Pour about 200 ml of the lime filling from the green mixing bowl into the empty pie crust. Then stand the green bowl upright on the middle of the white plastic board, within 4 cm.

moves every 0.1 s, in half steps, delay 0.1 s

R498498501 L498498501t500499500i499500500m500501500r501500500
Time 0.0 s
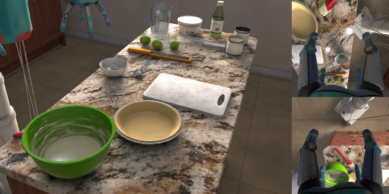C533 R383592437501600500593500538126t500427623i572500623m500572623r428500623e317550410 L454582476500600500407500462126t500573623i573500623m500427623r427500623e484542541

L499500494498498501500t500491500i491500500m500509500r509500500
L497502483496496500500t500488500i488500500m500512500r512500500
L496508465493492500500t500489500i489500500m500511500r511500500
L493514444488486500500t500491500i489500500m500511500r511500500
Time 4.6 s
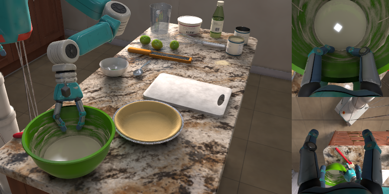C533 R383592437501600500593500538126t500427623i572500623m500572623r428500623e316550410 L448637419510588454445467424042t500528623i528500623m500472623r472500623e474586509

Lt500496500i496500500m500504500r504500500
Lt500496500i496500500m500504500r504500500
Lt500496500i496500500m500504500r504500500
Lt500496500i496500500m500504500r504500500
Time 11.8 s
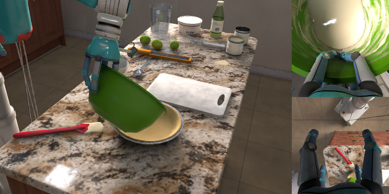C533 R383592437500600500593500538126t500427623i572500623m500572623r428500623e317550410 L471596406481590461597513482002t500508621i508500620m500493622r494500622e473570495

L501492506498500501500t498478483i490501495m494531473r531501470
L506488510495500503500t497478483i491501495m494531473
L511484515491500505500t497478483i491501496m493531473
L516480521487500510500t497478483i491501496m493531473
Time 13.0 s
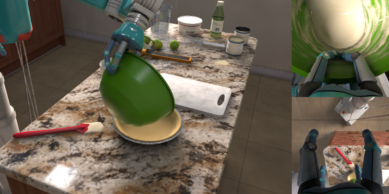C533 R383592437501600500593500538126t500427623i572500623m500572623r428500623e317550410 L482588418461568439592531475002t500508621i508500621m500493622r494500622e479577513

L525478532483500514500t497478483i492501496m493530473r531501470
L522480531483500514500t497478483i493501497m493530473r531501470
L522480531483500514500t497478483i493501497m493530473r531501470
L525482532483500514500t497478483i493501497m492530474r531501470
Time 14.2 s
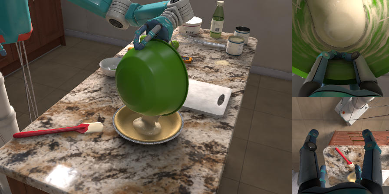C533 R383592437501600500593500538126t500427623i572500623m500572623r428500623e317550410 L498581435445527421579548461002t500508621i509500621m500493622r494500622e478586526

L499496503t497478483i493501497m492530474r531501470
Lt497478483i493501497m492530474r531501470
L499494503497500499500t497478483i493501497m492530474r531501470
Lt497478483i493501497m491530474r531501470
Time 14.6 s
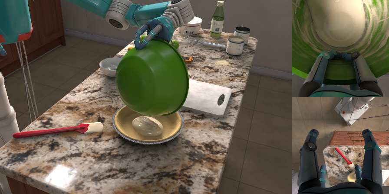C533 R383592437501600500593500538126t500427623i572500623m500572623r428500623e317550410 L498581435444526421578548461001t500508621i509500621m500493622r494500622e478587526

L497496502498500501500t497478483i493502497m491530474r531501470
Lt497478483i493502497m491530474r531501470
Lt497478483i493502497m491530474r531501470
Lt497478482i493502496m491530474r531501469
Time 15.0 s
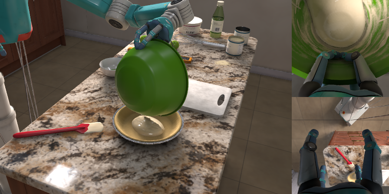C533 R383592437501600500593500538126t500427623i572500623m500572623r428500623e317550410 L498581435444525421578548460001t500508621i509500621m500493622r494500622e478587526

Lt497478482i493502496m491530474r531501469
Lt497478482i493502496m491530474r531501469
L503494505497500502500t497478483i493502497m491530474r531501470
L506494510495500503500t497478483i493502497m491529474r531501470
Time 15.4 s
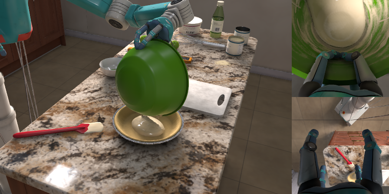C533 R383592437501600500593500538126t500427623i572500623m500572623r428500623e317550410 L498581435444525421578548460001t500508621i509500621m500493622r494500621e478587526

L510496517492500507500t497478483i493502497m491529475r531501470
L516496523487500510500t497478483i493502497m491529475r531501470
L519498526485500511500t497478483i492502497m491529475r531501470
L519498526485500513500t497478483i493502497m491529475r531501470
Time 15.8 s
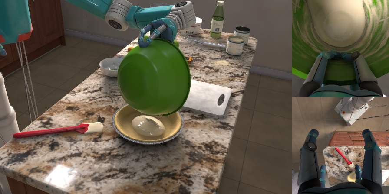C533 R383592437501600500593500538126t500427623i572500623m500572623r428500623e317550410 L501581439443516419575550457001t500508621i509500621m500493622r494500621e477588527

L519500526485500513500t497478483i492502497m491529475r531501470
L520502527484500512500t497478483i492502496m491529475r531501469
L519502526485500511500t497478483i492502496m491529475r531501469
L516502523486500512500t497478483i492502496m491529475r531501469
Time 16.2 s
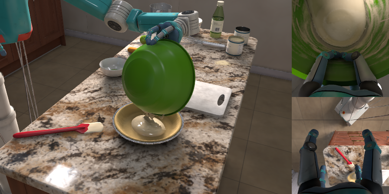C533 R383592437501600500593500538126t500427623i572500623m500572623r428500623e317550410 L507581445442502419570552451001t500508621i509500621m500493622r494500622e476590527

L510500517489500509500t497478483i492502496m491529475r531501469
L507498512491500505500t497478483i492502496m491529475r532501469
L504496507t497478483i492502496m491529475r532501469
Lt497478483i492502496m491529475r532501469
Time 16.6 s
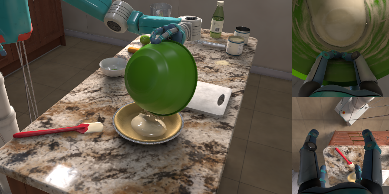C533 R383592437501600500593500538126t500427623i572500623m500572623r428500623e317550410 L509582448442493419567553448001t500508621i509500621m500493622r494500622e476590526

L498494501498500501500t497478483i492502496m491529475r532501469
Lt497478483i492502496m491529475r532501469
Lt497478483i492502496m491529475r532501469
L498496504t497478483i492502496m491529475r532501469
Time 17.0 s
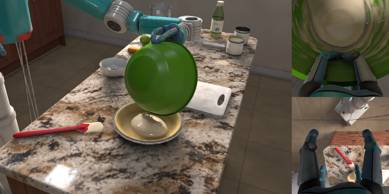C533 R383592437501600500593500538126t500427623i572500623m500572623r428500623e317550410 L509582447442493419567553448001t500508621i509500621m500493622r494500622e476590525

Lt497478483i492502496m491529475r532502469
Lt497478483i492502496m491529475r532502469
Lt497478483i492502496m491529475r532502469
Lt497478483i492502496m491529475r532502469
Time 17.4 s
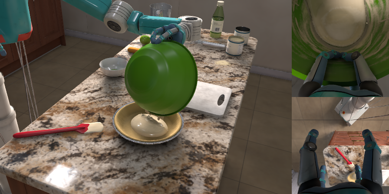C533 R383592437501600500593500538126t500427623i572500623m500572623r428500623e317550410 L509582448442493419567553448001t500508621i509500621m500493622r494500622e476590526

Lt497478483i492502496m491529475r532502469
Lt497478483i492502496m491529475r532502469
Lt497478483i492502496m491529476r532502469
Lt497478483i492502496m491529476r532502469
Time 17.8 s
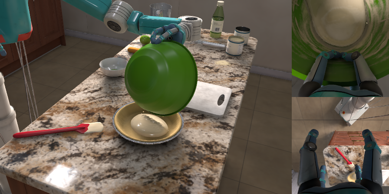C533 R383592437501600500593500538126t500427623i572500623m500572623r428500623e317550410 L509582448442493419567553448001t500508621i509500621m500493622r494500622e476590526

Lt497478483i492502496m491529476r532502469
Lt497478483i492502496m491529476r532502469
Lt497478483i492503496m491529476r532502469
Lt497478483i492503496m491529476r532502469
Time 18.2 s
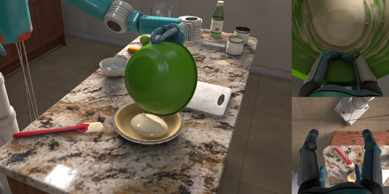C533 R383592437501600500593500538126t500427623i572500623m500572623r428500623e317550410 L509582448442493419567553448001t500508621i509500621m500493622r494500622e476590526

Lt497478483i492503496m491529476r532502469
Lt497478483i492503496m491528476r532502469
Lt497478483i492503496m491528476r532502468
Lt497478483i492503496m491528476r532502468
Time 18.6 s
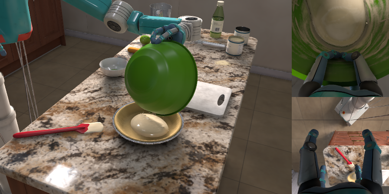C533 R383592437501600500593500538126t500427623i572500623m500572623r428500623e317550410 L509582448442493419567553448001t500508621i509500621m500493622r494500622e476590526

Lt497478483i492503496m491528476r532502468
Lt497478483i492503496m491528476r532502468
Lt497478483i492503496m491528476r532502468
Lt497478483i492503496m491528476r532502468
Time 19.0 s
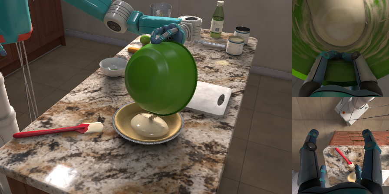C533 R383592437501600500593500538126t500427623i572500623m500572623r428500623e317550410 L509582448442493419567553448001t500508621i509500621m500493622r494500622e476590526

Lt497478483i492503496m491528476r532502468
Lt497478483i492503496m491528476r532502468
Lt497478483i492503496m491528476r532502468
Lt497478483i492503496m491528476r532502468
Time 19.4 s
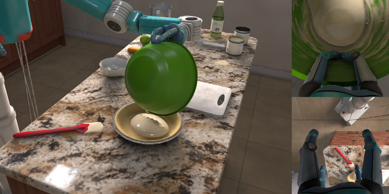C533 R383592437501600500593500538126t500427623i572500623m500572623r428500623e317550410 L509582448442493419567553448001t500508621i509500621m500493622r494500622e476590526

Lt497478483i492503496m491528476r532502468
Lt497478483i492503496m491528476r532502468
Lt497478483i492503496m491528476r532502468
Lt497478483i492503496m491528476r532502468
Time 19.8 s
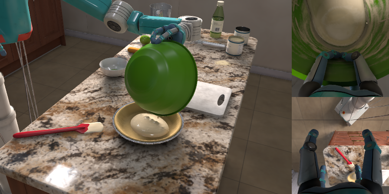C533 R383592437501600500593500538126t500427623i572500623m500572623r428500623e317550410 L509582448442493419567553448001t500508621i509500621m500493622r494500622e476590526

Lt497478483i492503496m491528476r532502468
Lt497478483i492503496m491528476r532502468
Lt497478483i492503496m491528476r532502468
Lt497478483i492503496m491528476r532502468
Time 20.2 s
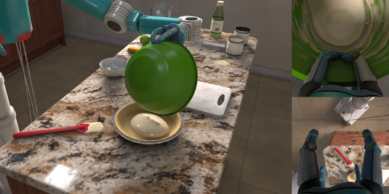C533 R383592437501600500593500538126t500427623i572500623m500572623r428500623e317550410 L509582448442493419567553448001t500508621i509500621m500493622r494500622e476590526

Lt497478483i492503496m491528476r532502468
Lt497478483i492503496m491528477r532502468
Lt497478483i492503496m491528477r532502468
Lt497478483i492503496m491528477r532502468
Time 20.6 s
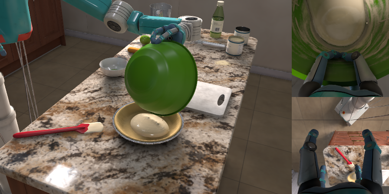C533 R383592437501600500593500538126t500427623i572500623m500572623r428500623e317550410 L509582448442493419567553448001t500508621i509500621m500493622r494500622e476590526

Lt497478483i492503496m491528477r532502468
Lt497478483i492503496m491528477r532502468
Lt497478483i492503496m491528477r532502468
Lt497478483i492503496m491528477r532502468
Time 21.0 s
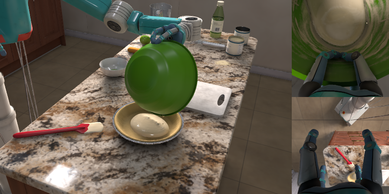C533 R383592437501600500593500538126t500427623i572500623m500572623r428500623e317550410 L509582448442493419567553448001t500508621i509500621m500493622r494500622e476590526

Lt497478483i492503496m491528477r532502468
Lt497478483i492503496m491528477r532502468
Lt497478483i492503496m491528477r532502468
Lt497478483i492503496m491528477r532502468
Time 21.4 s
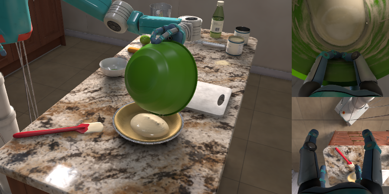C533 R383592437501600500593500538126t500427623i572500623m500572623r428500623e317550410 L509582448442493419567553448001t500508621i509500621m500493622r494500622e476590526

Lt497478483i492503496m491528477r532502468
Lt497478484i492503497m491528478r532502468
Lt497478484i492503497m491528478r532502468
Lt497478483i492503496m491528477r532502467
